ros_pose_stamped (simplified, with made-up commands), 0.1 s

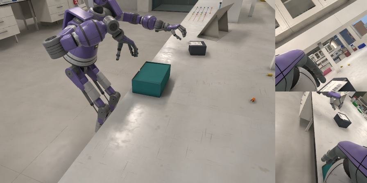R 387 -231 1039, -3 -6 -100, 47 88 -7, 96, tips 16 -12 123, 21 104 125, 4 106 126, -12 107 121. L 621 308 1014, 69 -15 -70, -69 15 -71, 22, tips 15 -28 125, 21 -65 125, 4 -65 126, -13 -66 121. Base. Camera 835 -1180 1479, -31 78 -55, 93 36 -2
right_pose: {position: {x: 0.3868, y: -0.2309, z: 1.0389}, orientation: {x: -0.243, y: -0.970, z: 0.032, w: 0.006}}
right_gripper: {position: 0.0960}
right_thumb: {thumb_x: 0.0156, thumb_y: -0.0119, thumb_z: 0.1230}
right_index: {index_x: 0.0206, index_y: 0.1039, index_z: 0.1248}
right_middle: {middle_x: 0.0041, middle_y: 0.1059, middle_z: 0.1255}
right_ring: {ring_x: -0.0123, ring_y: 0.1071, ring_z: 0.1214}
left_pose: {position: {x: 0.6205, y: 0.3080, z: 1.0136}, orientation: {x: -0.579, y: 0.718, z: -0.301, w: 0.241}}
left_gripper: {position: 0.0218}
left_thumb: {thumb_x: 0.0151, thumb_y: -0.0283, thumb_z: 0.1246}
left_index: {index_x: 0.0211, index_y: -0.0650, index_z: 0.1254}
left_middle: {middle_x: 0.0040, middle_y: -0.0652, middle_z: 0.1256}
left_ring: {ring_x: -0.0126, ring_y: -0.0660, ring_z: 0.1215}
base: {forward: 0.0000, left: 0.0000, turn_left: 0.000}

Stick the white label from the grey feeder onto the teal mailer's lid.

right_pose: {position: {x: 0.3868, y: -0.2309, z: 1.0388}, orientation: {x: -0.243, y: -0.970, z: 0.033, w: 0.006}}
right_gripper: {position: 0.0958}
right_thumb: {thumb_x: 0.0147, thumb_y: -0.0121, thumb_z: 0.1229}
right_index: {index_x: 0.0206, index_y: 0.1052, index_z: 0.1246}
right_middle: {middle_x: 0.0033, middle_y: 0.1056, middle_z: 0.1254}
right_ring: {ring_x: -0.0122, ring_y: 0.1070, ring_z: 0.1214}
left_pose: {position: {x: 0.6252, y: 0.3006, z: 1.0026}, orientation: {x: -0.558, y: 0.692, z: -0.358, w: 0.286}}
left_gripper: {position: 0.0215}
left_thumb: {thumb_x: 0.0153, thumb_y: -0.0284, thumb_z: 0.1248}
left_index: {index_x: 0.0213, index_y: -0.0652, index_z: 0.1249}
left_middle: {middle_x: 0.0040, middle_y: -0.0654, middle_z: 0.1262}
left_ring: {ring_x: -0.0126, ring_y: -0.0659, ring_z: 0.1214}
base: {forward: 0.0000, left: -0.0001, turn_left: 0.000}
